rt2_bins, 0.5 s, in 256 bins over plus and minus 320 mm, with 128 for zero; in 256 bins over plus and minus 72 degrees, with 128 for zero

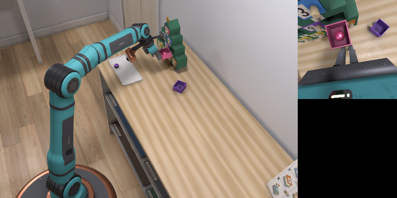R 844 134 138, 42 -17 -89, -36 -93 0, 12. Base. Camera -168 -968 1322, 45 54 -71, 75 -67 -3

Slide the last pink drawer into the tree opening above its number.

0 133 127 128 128 127 128 255 128 128 128
